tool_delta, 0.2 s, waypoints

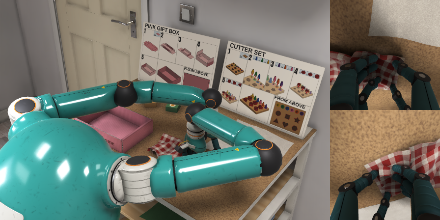R 110 877 1039, 3 99 10, -60 -6 79, 32, tips 0 -25 145, 12 24 146, -12 24 146. L 147 876 1101, -6 100 -2, 84 4 -54, 32, tips 0 25 146, 12 -24 146, -12 -24 146. Base. Camera 897, 0 53 85, 100 0 0

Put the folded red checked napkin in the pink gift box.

R500500507500500500501t500499500i500501500m500500501 L500500510500500500501t500500500i500500500m500500500 B500500500
